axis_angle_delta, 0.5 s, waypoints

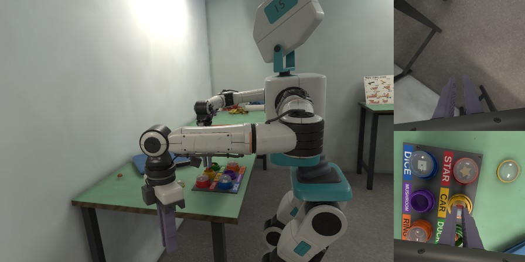R 403 60 66, 0 0 -100, 100 -3 0, 11. L 354 618 86, 1 0 -100, -72 69 0, 16. Base. Camera 104 1090 485, 30 -92 -24, -95 -29 -9

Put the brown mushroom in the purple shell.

right position: 0.0 0.0 -1.2; rotation: 0.63 -0.77 0.08 0.2; gripper: 0.9
left rotation: 0.99 0.09 -0.05 0.2
base: 0.0 0.0 0.0
